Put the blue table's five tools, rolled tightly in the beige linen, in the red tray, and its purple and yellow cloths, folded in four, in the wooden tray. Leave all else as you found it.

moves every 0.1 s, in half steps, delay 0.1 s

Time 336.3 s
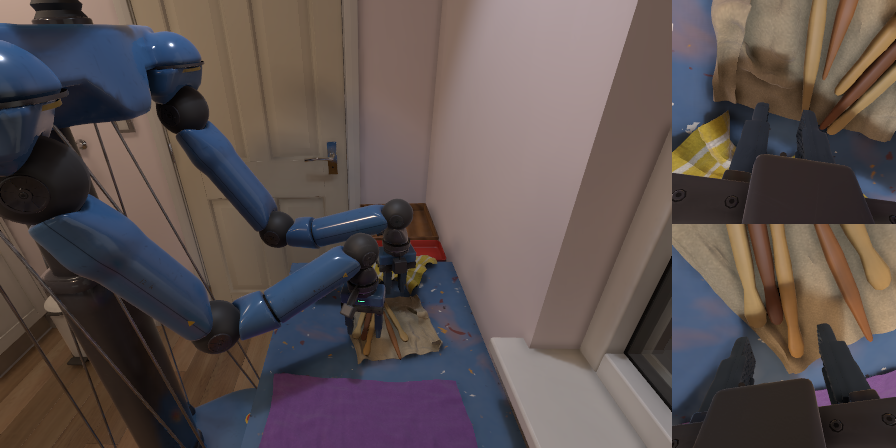C530 R510664398502600499597498478054e438622365 L530662432500600500401500483027e452619448

R504518492500504502497 L481516489500492500500
R500520498 L488518495500492500500
R498522500500500500497 L496518496500494500500
R500522500 L500518498
R500518500500500500497 L500518500
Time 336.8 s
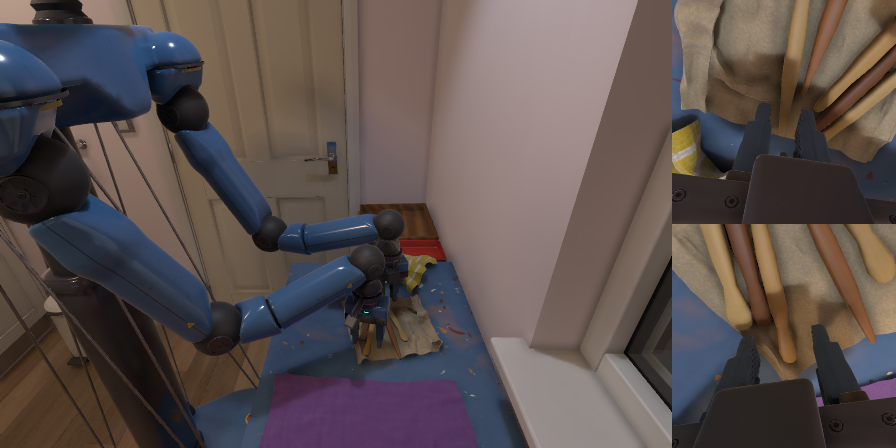C530 R511671396500600499597500475048e438622364 L526667430500600500403500477024e449620447

R500510500 L500520500
R498504500500500500497 L500518500
L498514500
R500500500500500500497 L498512500
L500508500
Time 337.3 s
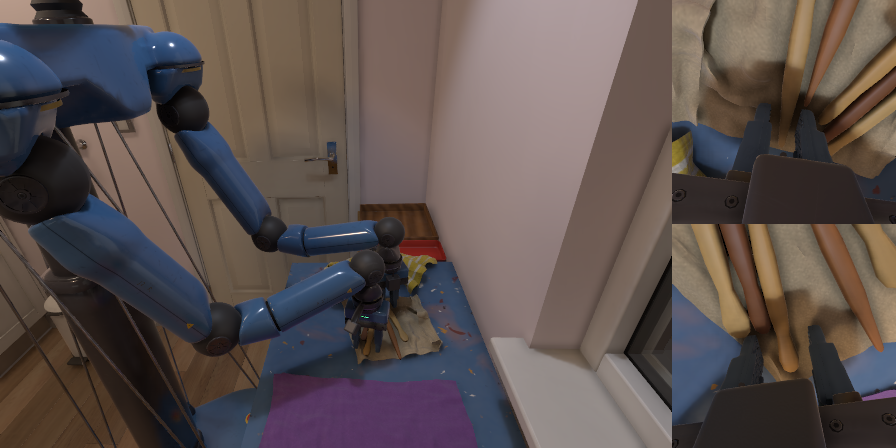C530 R511672396500600499597500475039e438622364 L526672430500600500403500477024e448621447

R500500500500500500497
L500500500
R500498500500500500497 L500500500500500500497
hold
R500500500500500498497
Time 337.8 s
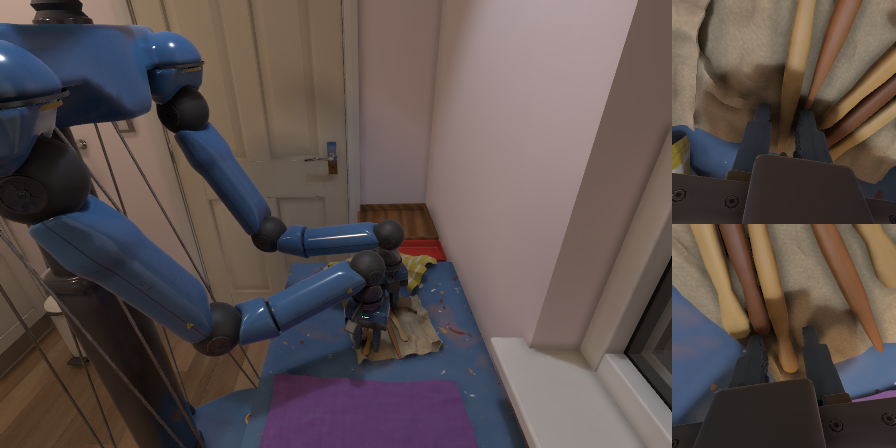C530 R511672396500600499597500475033e438622364 L526673430500600500403500477024e449621447

hold
R500500500500500500497 L500498500500500500497
hold
R500498500500500500497
hold
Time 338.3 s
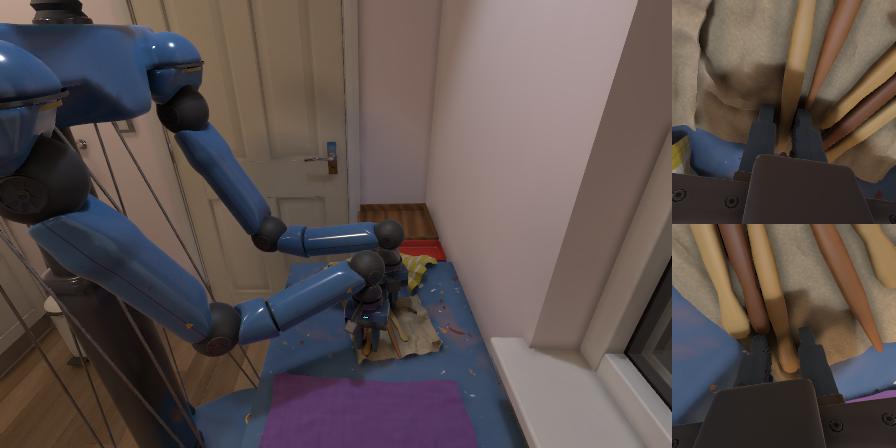C530 R511672396500600499597500475024e438623364 L527673430500600500403500477018e449621447

R498500500500500500497 L498500500
hold
R500500500500500500497 L500500500500500500497
hold
R500498500500500500497
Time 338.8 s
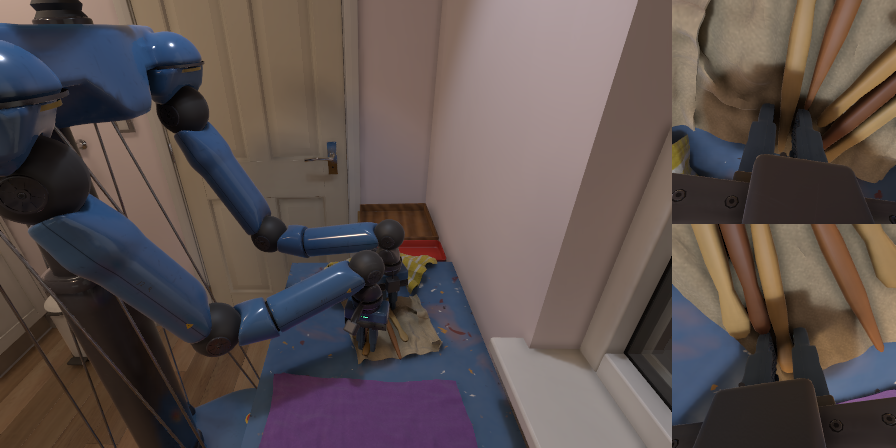C530 R511672396500600499597500475018e438623364 L526673430500600500403500477017e449621447

hold
R500500500500500500497
L498498500500500500497
R500500500500500500497
L500500500500500500497
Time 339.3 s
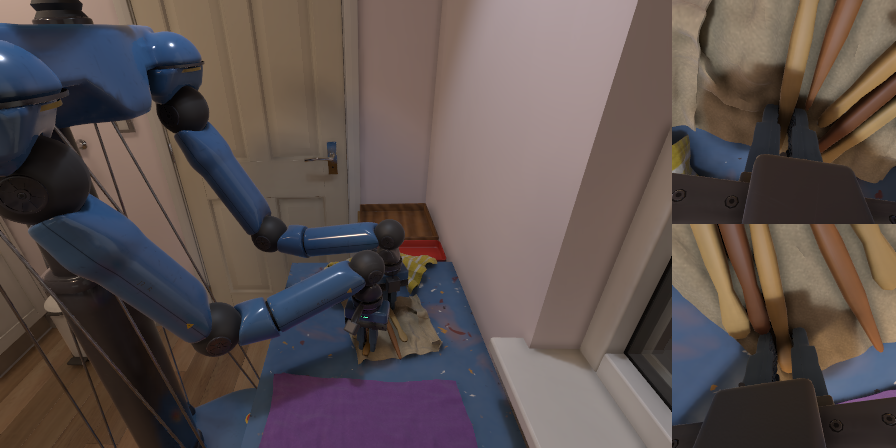C530 R511672396500600499597500475017e438623364 L526673430500600500403500477012e448621447

hold
R500498500
R502496500
R504496502 L500500500500500500497
R508496502
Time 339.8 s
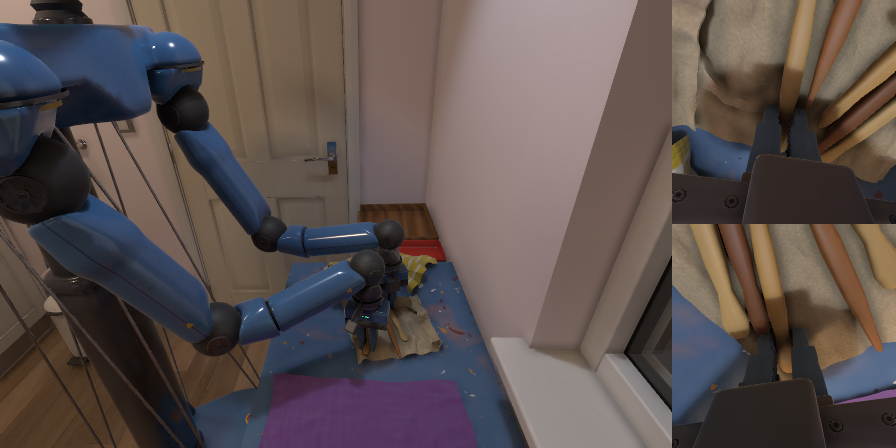C530 R511672396500600499597500475017e439622365 L526673430500600500403500477011e449621447

R510494504 L500498500
R510496508 L500494500500502500500
R511498512 L500490502
R509498516 L500482504500502500500
R509498520 L502474504500502500500
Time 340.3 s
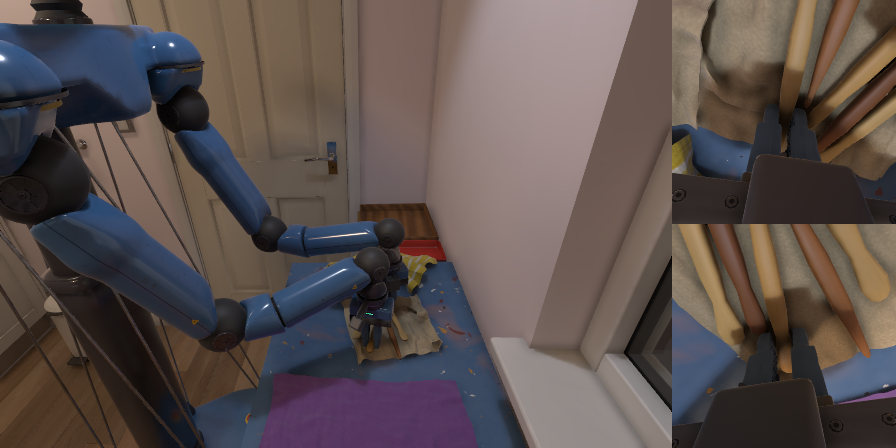C530 R514671398500600499597500475017e442620366 L527671430500600500403500478010e449621447

R507500522 L502470506500502500500
R507500522 L502468508500502500500
R505502522 L504470510500502500500
R505502524 L506470510500502500500
R505502518 L507474514500502498500
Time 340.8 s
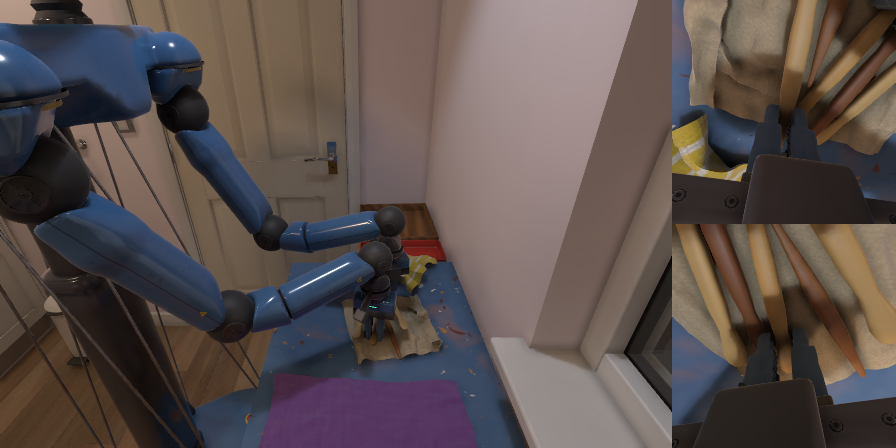C530 R516672404500600499597500475017e445618370 L528663432500600500402500480010e451620448

R503502512 L511476520502504496500
R500502506 L513478529502504496500
R500502502502500500505 L518478537502504494500
L522478547502504494500
R500500500500500500506 L526478555500504496500
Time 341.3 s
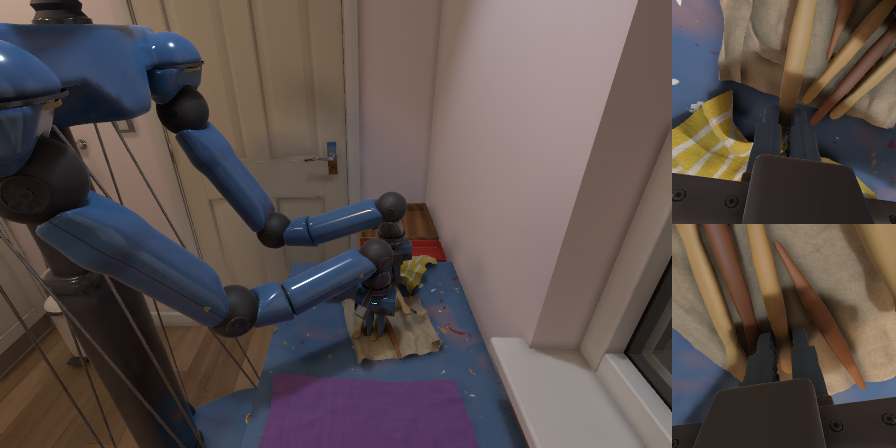C530 R516672407500600500597500475017e445618370 L531656440505600501401505483010e453619451

R500496500 L529480559500504496500
R500490502 L531480565502502494500
R500482502 L533480569502502494500
R500476502 L531480567502504494500
R500472504 L518488541
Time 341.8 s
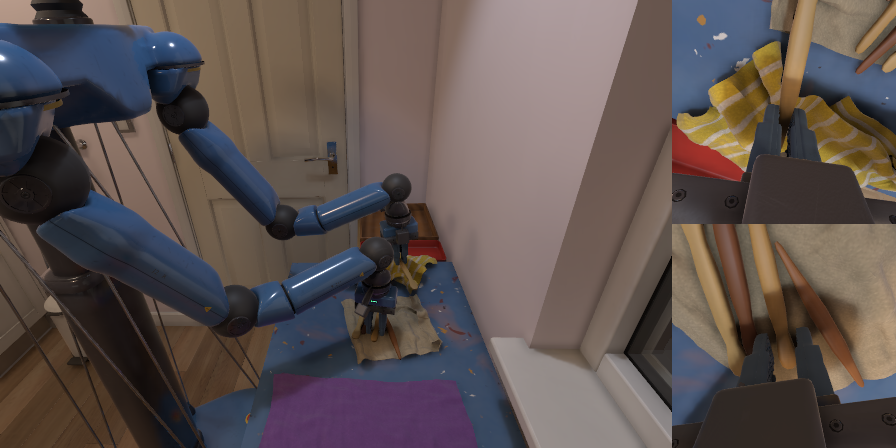C530 R517669407500600500597500475023e446617371 L540651458509600501401509486010e459615458

R500470504
R500480502 L500500500
hold
hold
hold
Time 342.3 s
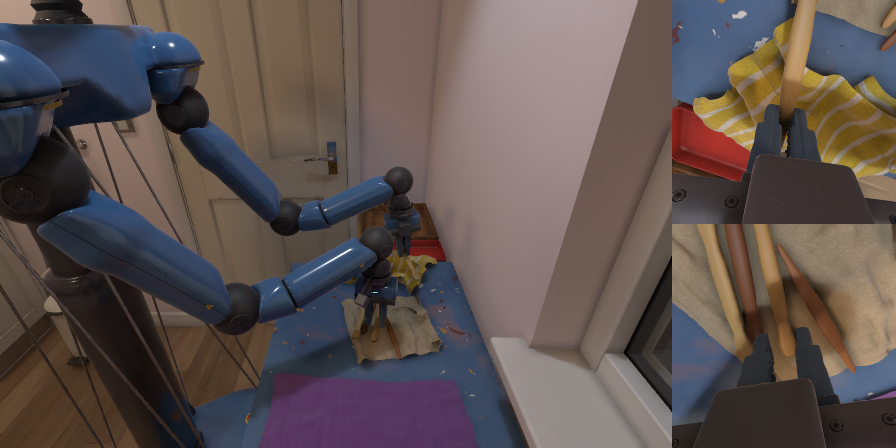C530 R517665407500600500597500475023e446617371 L542650461510599501401510487010e459615458

R493500512500500500515
R485502523500500500529
R483504525500502500500
R487506521500502500540
R491506516500502500540
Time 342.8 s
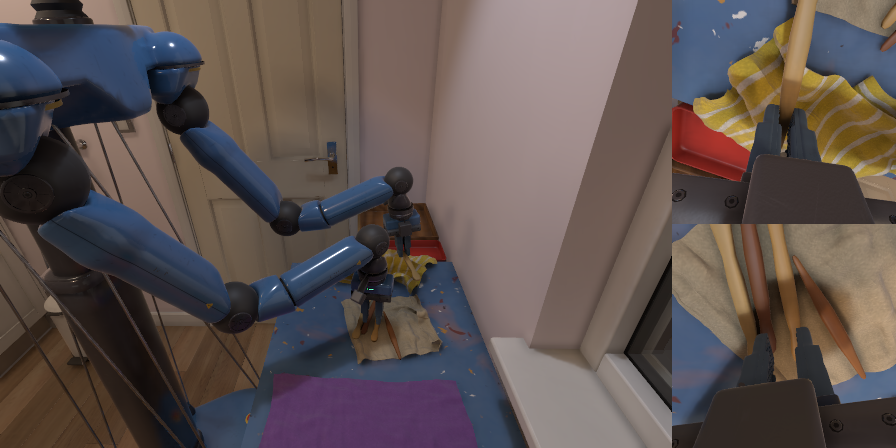C530 R514665412500600500597500474027e445617373 L542650462510599501401510487010e459615458

R493508512500502500531
R496512506
R498516502
R500520502
R500520500
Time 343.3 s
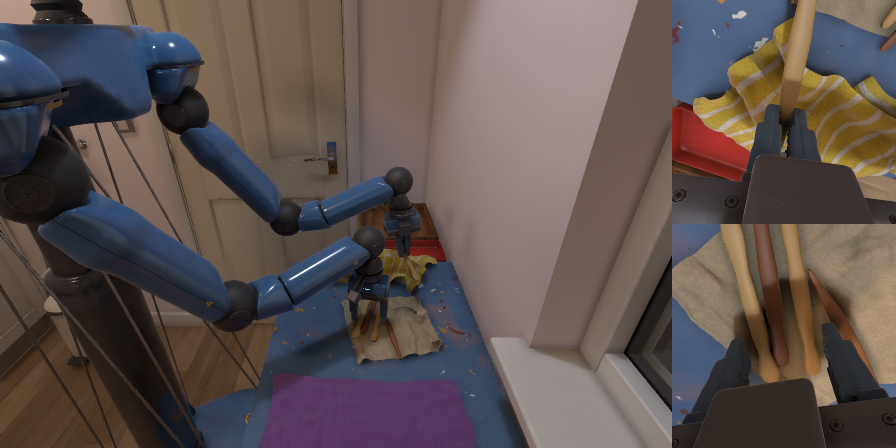C530 R513670414500600500596500474065e444617374 L542650461510599501401510487010e459615458

R500516500
R500512502
R500506504500500500497
R500502508
R502500510
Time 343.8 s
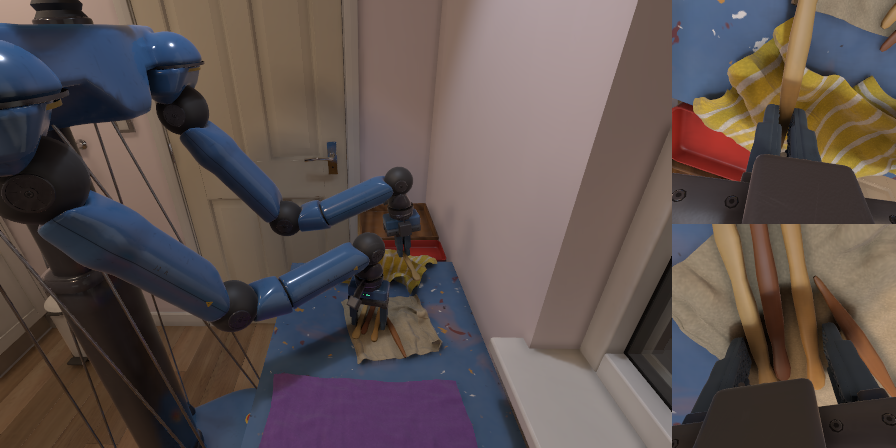C530 R513673415500600500596500473064e445617374 L542650461510599501401510487010e459615458

R503498512500500500497
R503498514
R503500514500500500497
R505500512
R504498510500500500497
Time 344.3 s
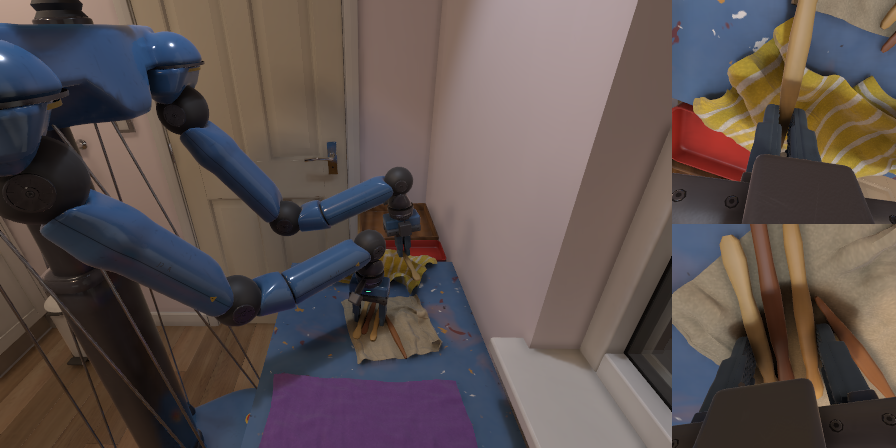C530 R514673419500600500596500473056e446615376 L542650461510599501401510487010e459615458

R503498512
R503500512500500500497
R502500508
R502498506
hold
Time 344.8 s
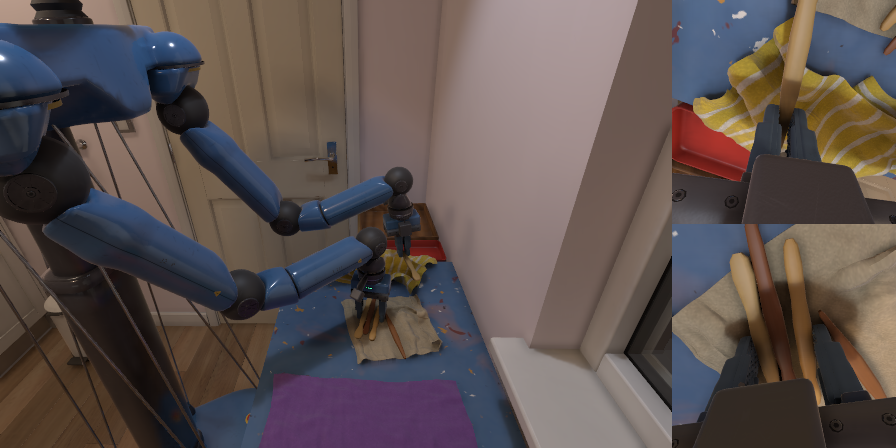C530 R515673421500600499596500473050e448613378 L542650461510599501401510487010e459615458

hold
R498500500500500500497
hold
R498500500500500500497
hold
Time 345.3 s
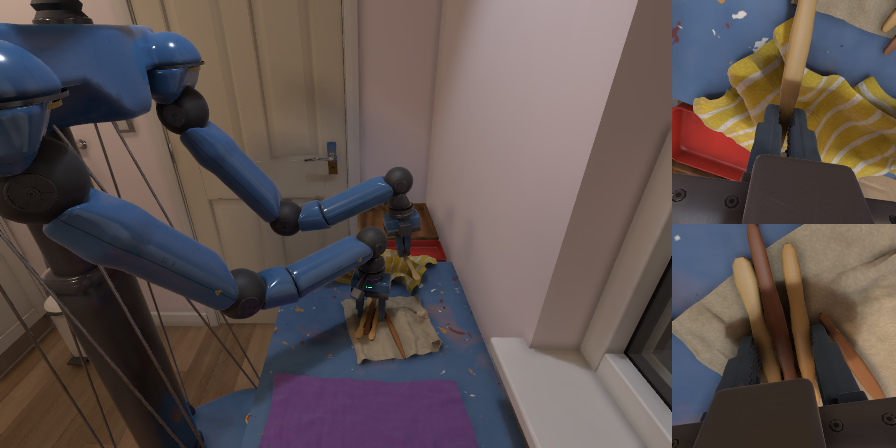C530 R515673422500600500596500473044e448613378 L542650461510599501401510487010e459615458

R500500500500500500497
hold
hold
hold
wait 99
R500496498
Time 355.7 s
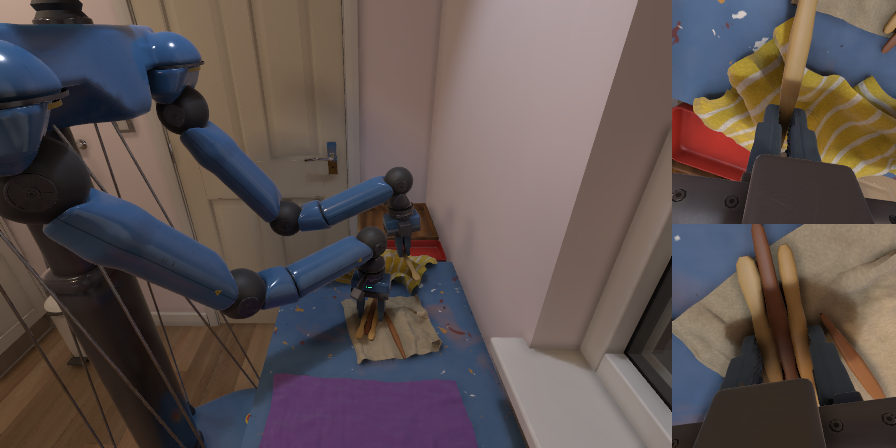C530 R515673422500600500596500473043e448613378 L542650461510599501401510487010e459615458

R500494498
R500492500
R500490500
R500490502
hold
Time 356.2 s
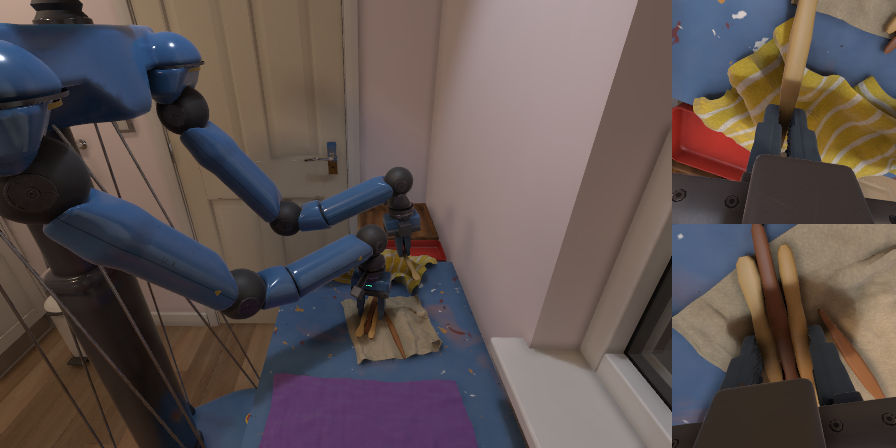C530 R515671422500600500596500473043e448613378 L542650461510599501401510487010e459615458

hold
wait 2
R500492498500498500500
R502486498500496500500
R504484498500496500500
R506486498500496500500
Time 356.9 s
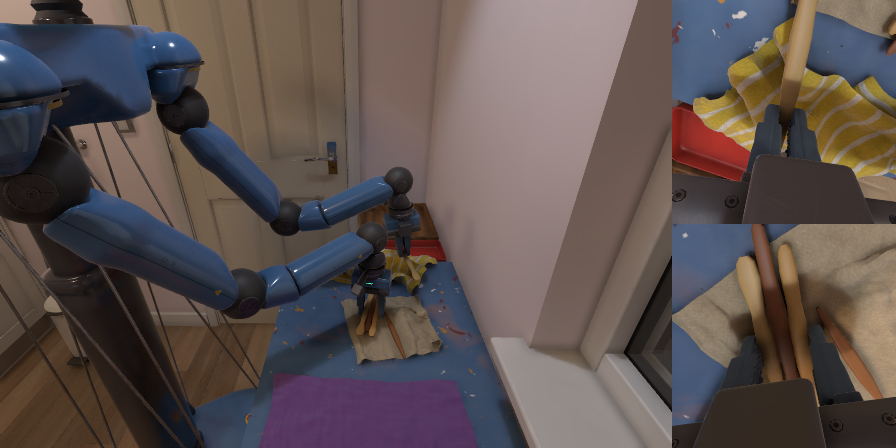C530 R515669421500600500597500475043e448613378 L542650461510599501401510487010e459615458

R506488498500496500500
R508492496500494500500
R514496493500490500500
R520498493500486500500
R528498491500484500500
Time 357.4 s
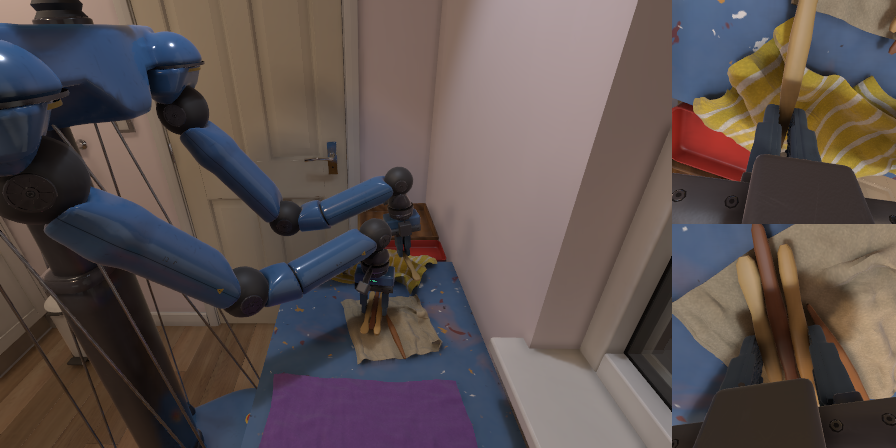C530 R519667420500600500599500484043e451611378 L542650461510599501401510487010e459615458

R534498489500482500500
R538498488500482498500
R538500488500484498500
R538498488500484500500
R536498488500482500500
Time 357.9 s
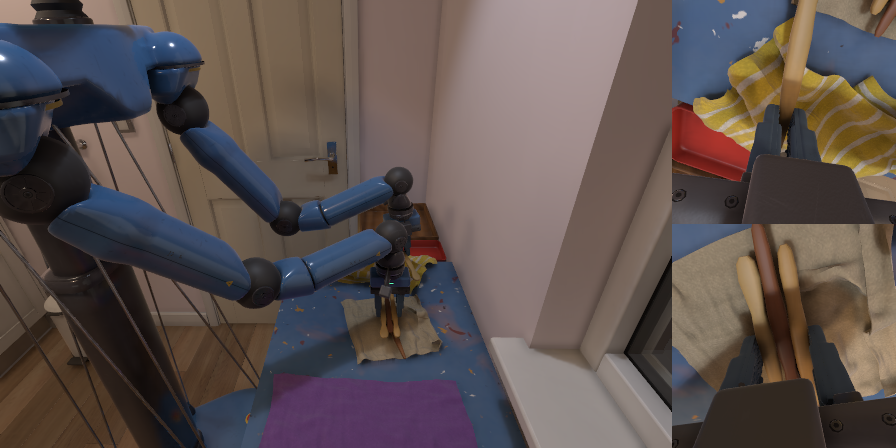C530 R528667417500600499600500499043e459605379 L542650461510599501401510487010e459615458

R530498491500482500500
R522500493500484500500
R516500495
R510504496500496498500
R508508498
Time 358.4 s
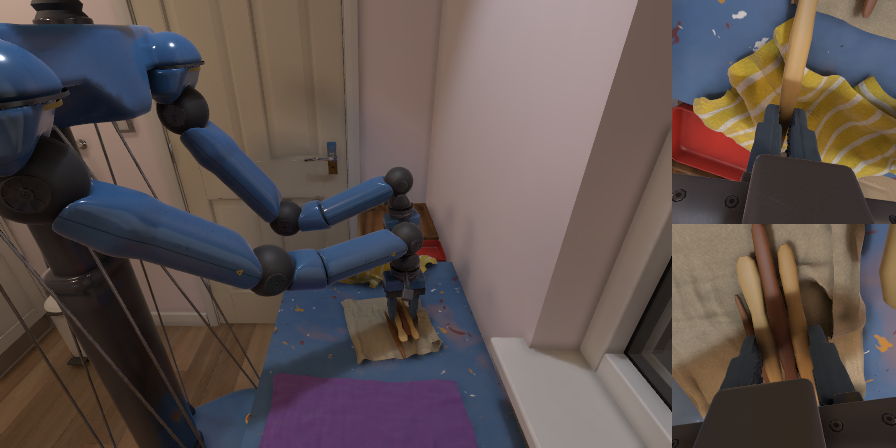C530 R535667415500600500599500512043e464600379 L542650461510599501401510487010e459615458

R506512498
R506510500500500500500
R504510500
R502510500
R498508500500498500500
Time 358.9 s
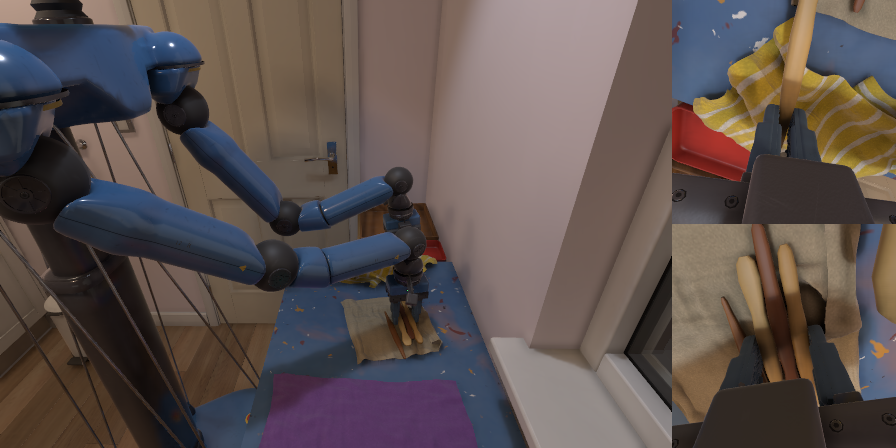C530 R536671415500600499599500513043e466598380 L542650461510599501401510487010e459615458

R498508500
R500508500
hold
R500502500
R500502500
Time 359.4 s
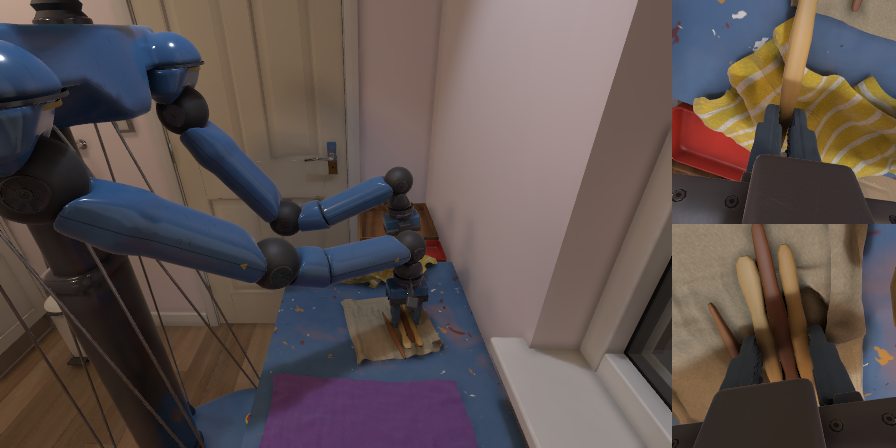C530 R536672415500600499599500513043e466597380 L542650461510599501401510487010e459615458

hold
hold
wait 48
R498498500500500500507
hold
R500500500
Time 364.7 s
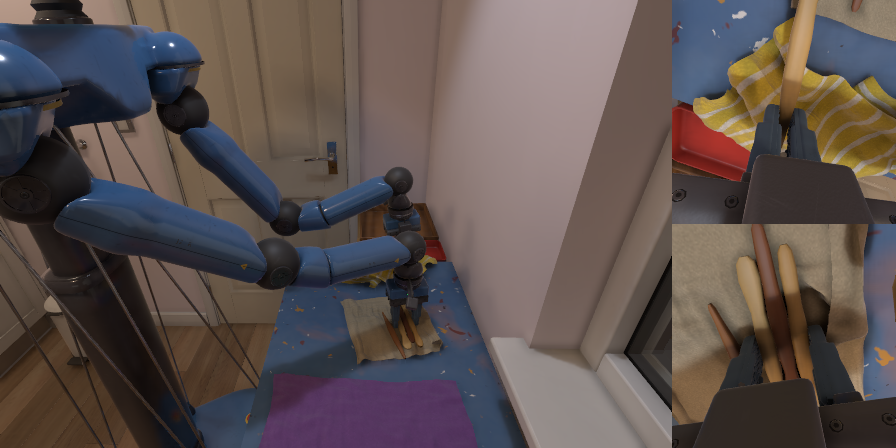C530 R536672415500600499599500513050e466598380 L542650461510599501401510487010e459615458

hold
hold
R500494500
R500490500
R498486500
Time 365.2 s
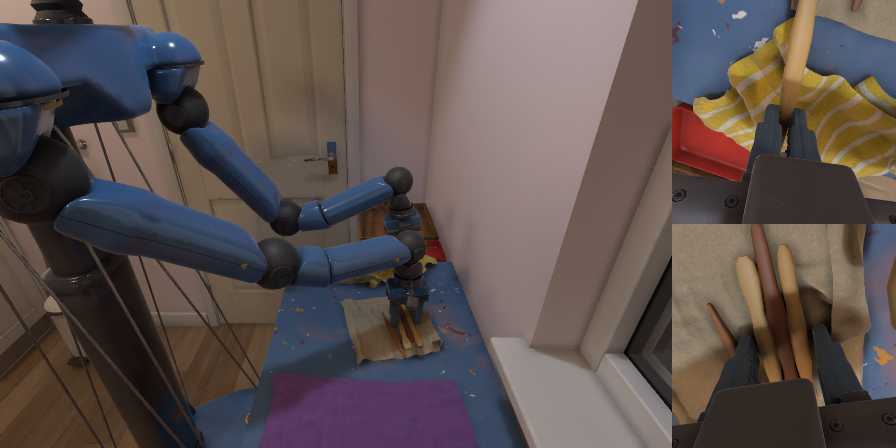C530 R536671415500600499599500513050e466598380 L542650461510599501401510487010e459615458

R498484498
R500482500
R498480500500500500497
R498482496
R494486492
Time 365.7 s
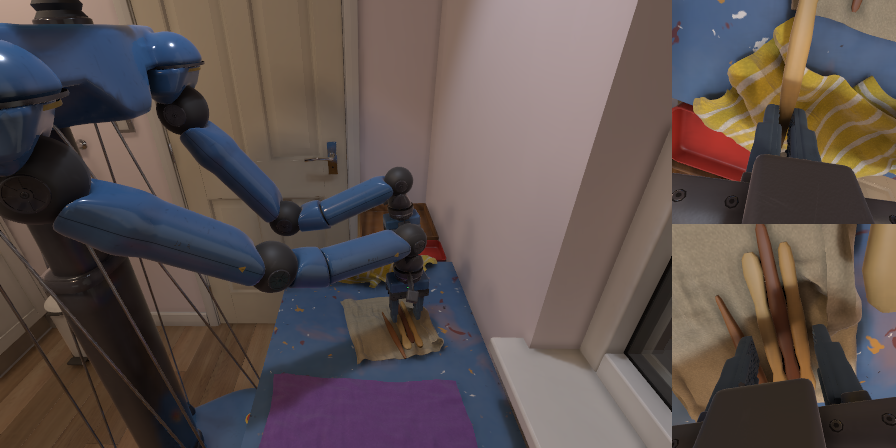C530 R536667414500600499599500513048e464599379 L542650461510599501401510487010e459615458

R491486486500498500497
R487486481
R483486475500498500497
R481488469500498500500
R480488465500498500497
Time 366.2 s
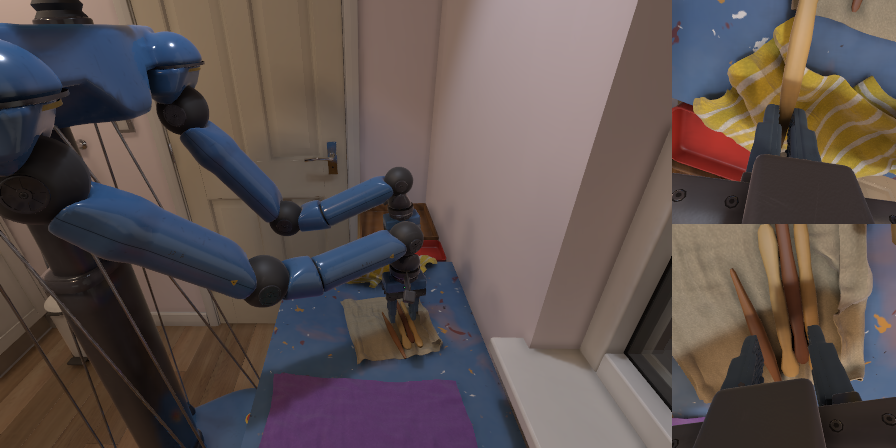C530 R532663408501600500599500515042e459606375 L542650461510599501401510487010e459615458

R479490467500498500500
R485494481500498502497
R496498494
R500500498500500500497
R500500500
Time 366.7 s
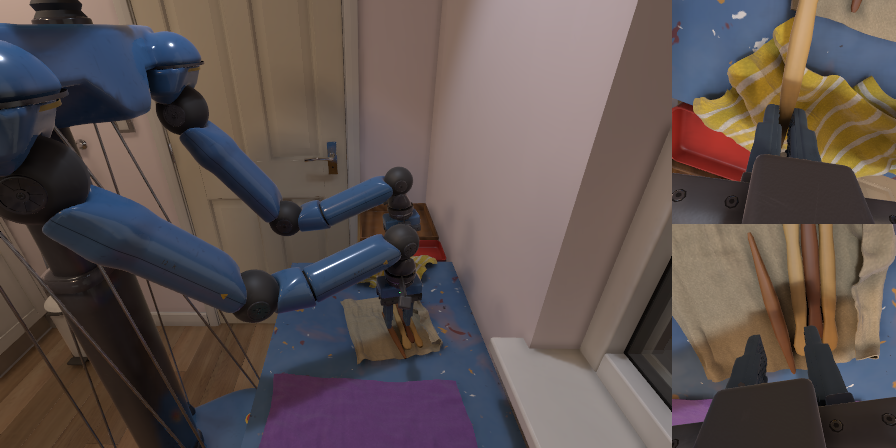C530 R529662404500600500599500517033e456610372 L542650461510599501401510487010e459615458

R500500500500500500497
R500498500
R498500502500500500495
R494508508500498500500
R489514513500496500500
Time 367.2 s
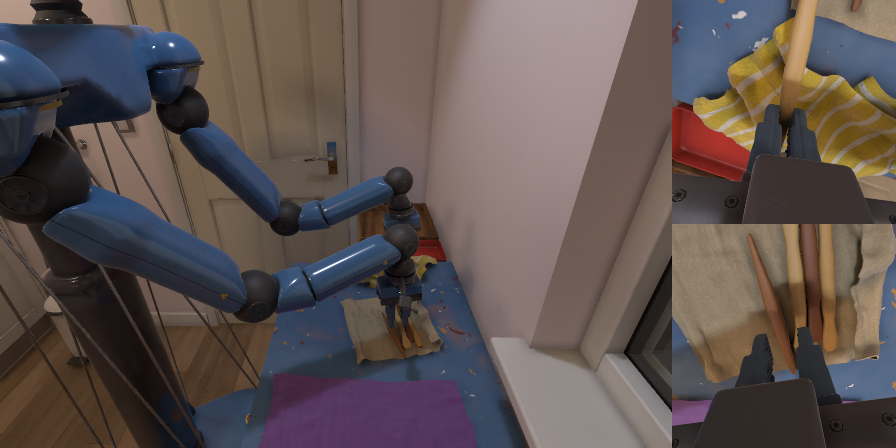C530 R529662404500600500599500517025e456610372 L542650461510599501401510487010e459615458

R489516515500494500500
R491516512500494500497
R492514510500494500500
R494514506
R496516504500498500500
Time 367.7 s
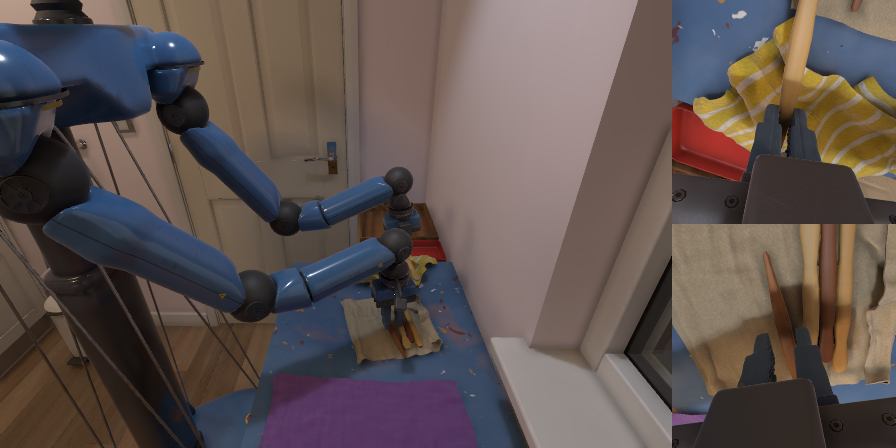C530 R526667407500600500598500522022e454611373 L542650461510599501401510487010e459615458

R498520502
R500518500
R500516500
R498514500
R498510500
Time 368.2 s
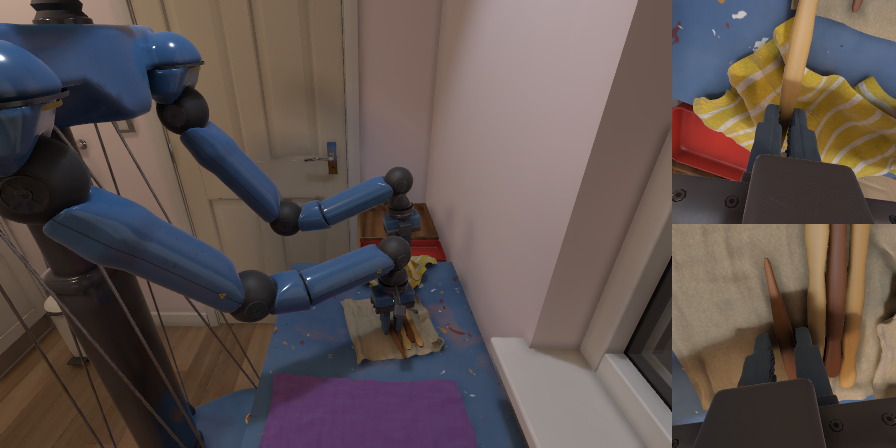C530 R526672408500600500597500522022e454611373 L542650461510599501401510487010e459615458

hold
R500500500
R500498500500500500496
hold
R500500500500500500496
R500500500
R500498500500500500497
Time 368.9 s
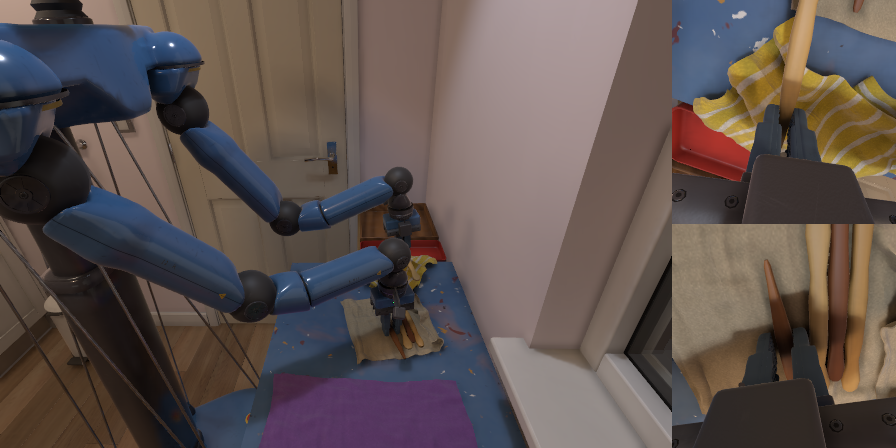C530 R526673408500600500597500522018e454611373 L542650461510599501401510487010e459615458

hold
R500500500500500500496
hold
R500498500500500500496
hold
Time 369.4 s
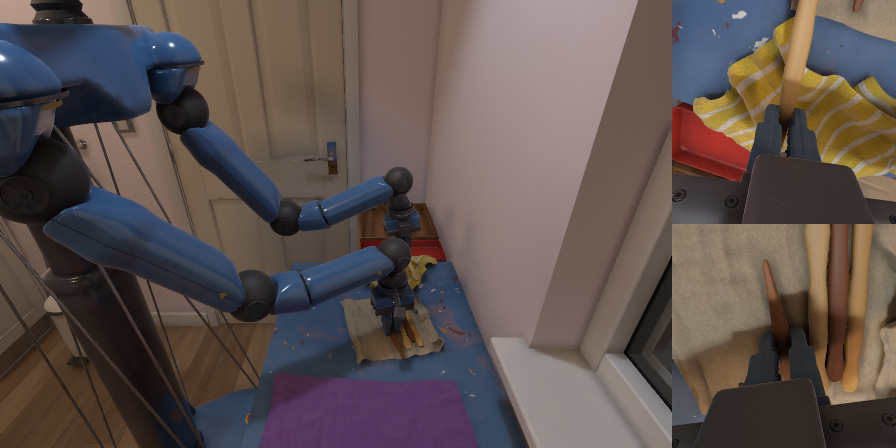C530 R526672408500600500597500522014e454611373 L542650461510599501401510487010e459615458

R498500500500500500496
R498500500
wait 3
R500498500
R500492500
R500486502500502498500
R500480502
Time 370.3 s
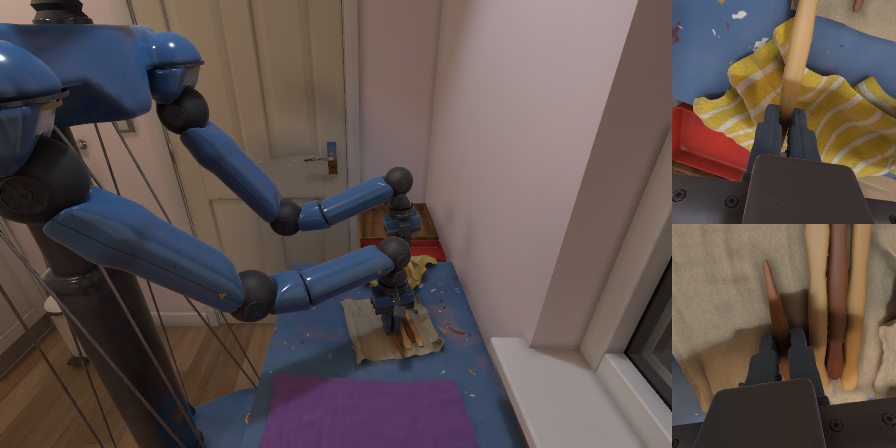C530 R526671408500600500598500522014e454611373 L542650461510599501401510487010e459615458

R500476502500502500500
R502476504
R504482506500504500500
R509490512500506500500
R513496519500506500500
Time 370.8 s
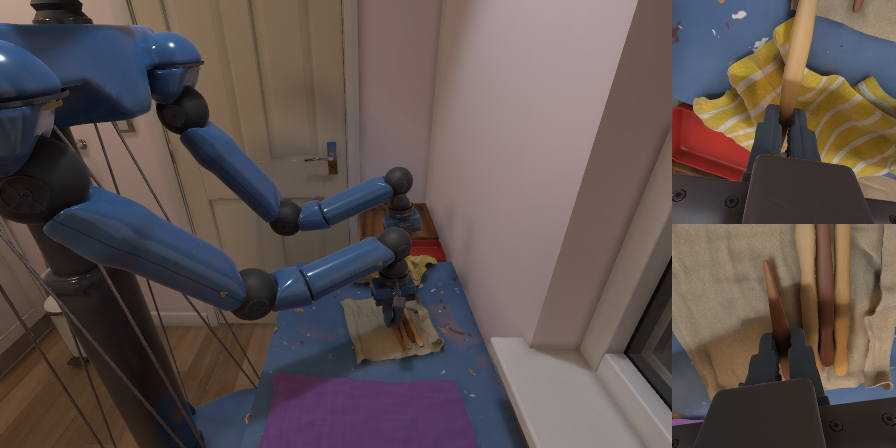C530 R527666409500600500598500519014e455610375 L542650461510599501401510487010e459615458

R521498525500508500500
R525496529500508500500
R523498525500508500500
R517500519500508500500
R510502510
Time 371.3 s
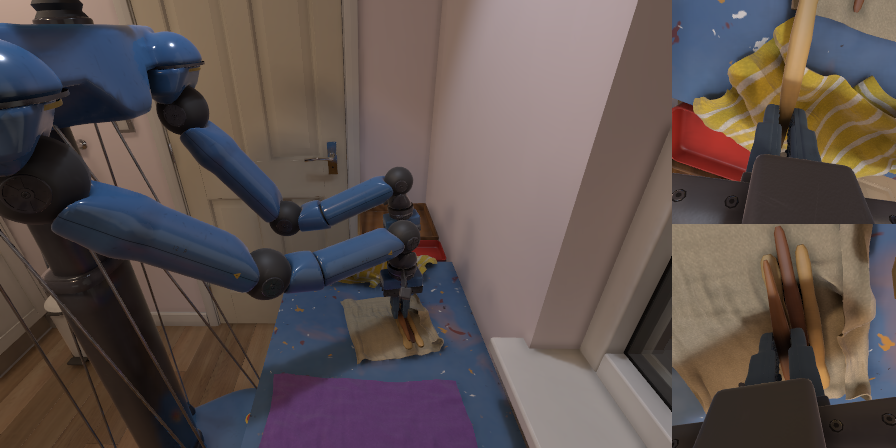C530 R533666416500600499599500511014e462601380 L542650462510599501401510487010e459615458

R504506504
R502510502
R500512502
R500508500
R500502500
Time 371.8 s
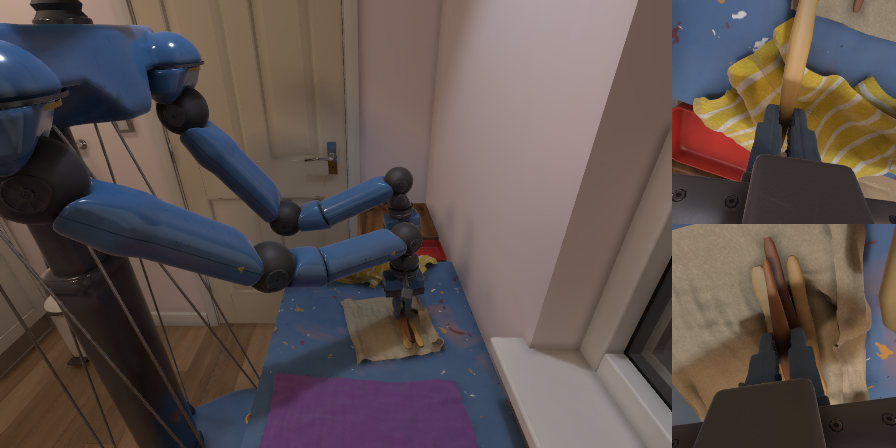C530 R534668417500600500599500511014e464600381 L542650461510599501401510487010e459615458

hold
R498500500500502500500
hold
hold
R500502500
R500504500
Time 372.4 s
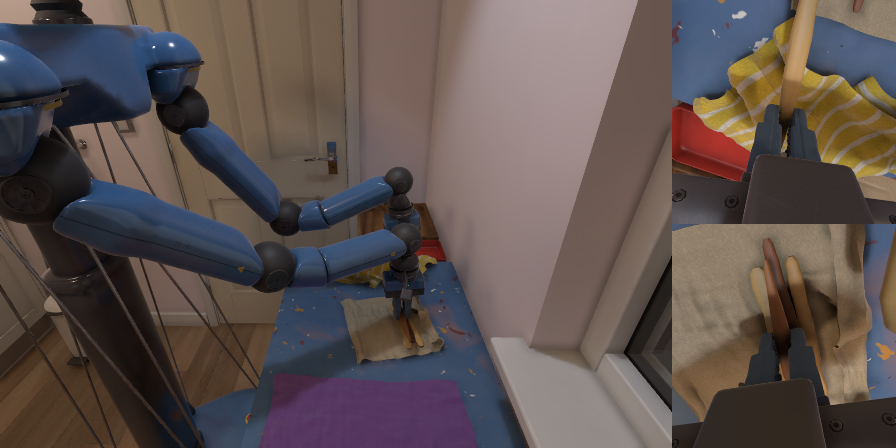C530 R534668417500600500600500510014e464600381 L542650461510599501401510487010e459615458

hold
R500500500500500500510
hold
R500498500500500500507
hold
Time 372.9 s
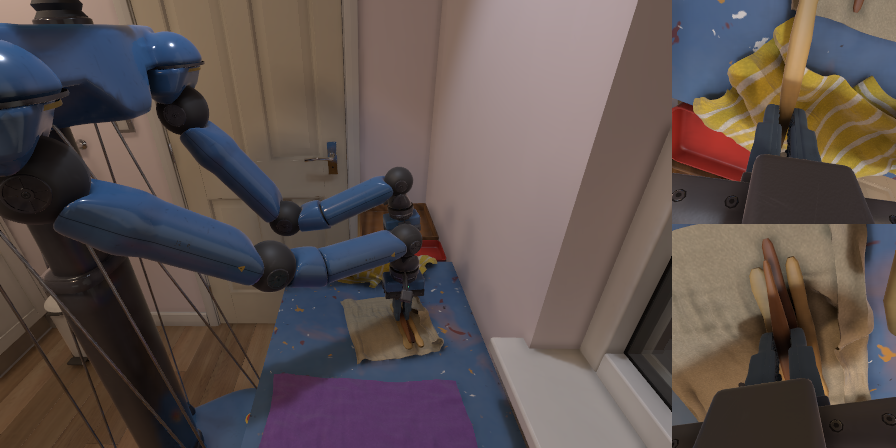C530 R534669417500600499600500510023e464599381 L542650461510599501401510487010e459615458

hold
R498496498
R498490498
R500486500
R500484500
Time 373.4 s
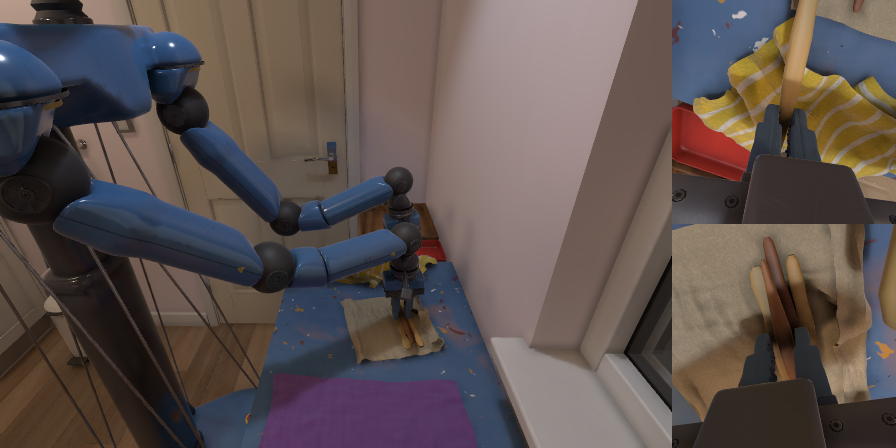C530 R534667417500600499600500510021e464600380 L542650461510599501401510487010e459615458

R500482498
R500484498500500500503 L498500496
R502486496 L495502476500500502500
R502488490500498500505 L492506454498502504500
R507490482 L490510446498502504500
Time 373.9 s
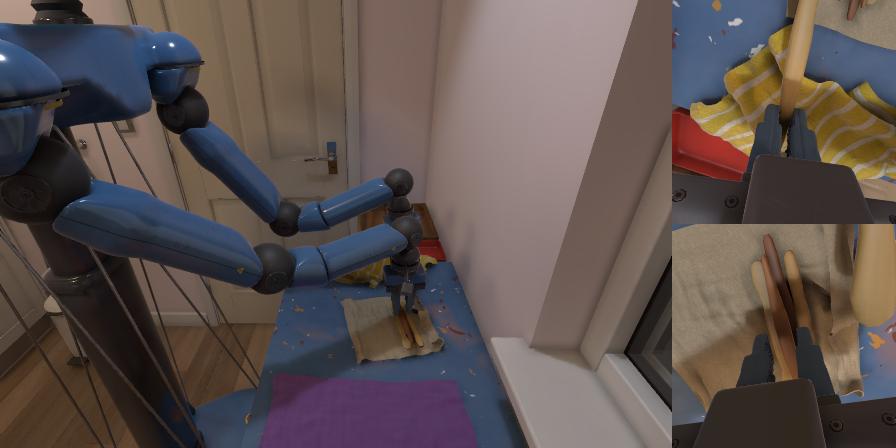C530 R534663416500600500599500511026e463601380 L541651456509600501401509488010e459615456

R511490474 L490510446500502504500
R515488467500498500500 L492510450500502504500
R516490461500498500504 L494510454498502504500
R520492453 L494510458498502504500
R522492449 L494510464498500504500
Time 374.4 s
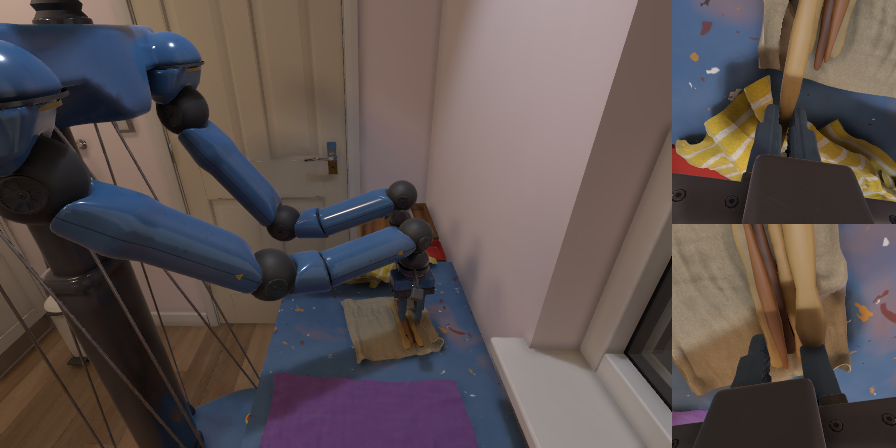C530 R539661406500600500599500512030e465601375 L539654443505600500401505490010e459615451

R526492443500498500500 L495512466500500504500
R527492439500498500505 L497512468
R529494437 L497512468
R527496437500498500500 L497514470498500502500
R516498461 L497514472
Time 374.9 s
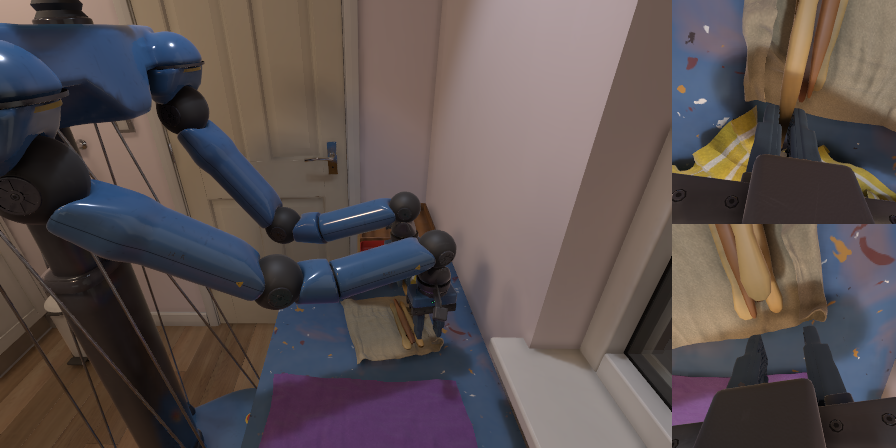C530 R546659389500600500599500513035e469599367 L538658434502600500401502490010e459615447

R505498488 L499512474500500502500
L497514478
L497514480
R498500502 L497514482498500502500
L499514484
